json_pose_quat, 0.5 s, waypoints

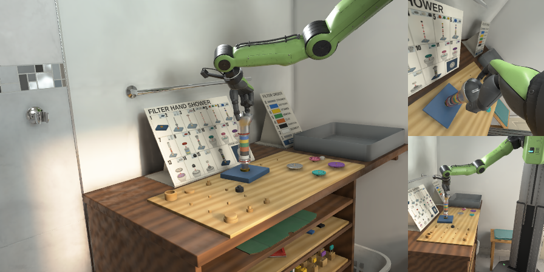R 402 -579 229, -7 8 -99, -74 -68 0, 42, tips 15 9 125, 15 86 125, 7 45 63, -10 43 56. Base. Camera 877 575 427, -27 -94 -21, -96 29 -6
{"arm": {"position": [0.402, -0.579, 0.229], "rotation": [0.023, -0.914, 0.402, 0.051], "gripper": 0.042, "thumb": [0.015, 0.009, 0.125], "index": [0.015, 0.086, 0.125], "middle": [0.007, 0.045, 0.063], "ring": [-0.010, 0.043, 0.056]}, "base": [0.000, 0.000, 0.000]}

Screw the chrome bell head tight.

{"arm": {"rotation": [0.019, -0.881, 0.470, 0.038], "gripper": 0.027, "thumb": [0.015, 0.013, 0.125], "index": [0.015, 0.081, 0.125], "middle": [0.007, 0.045, 0.062], "ring": [-0.010, 0.043, 0.055]}}
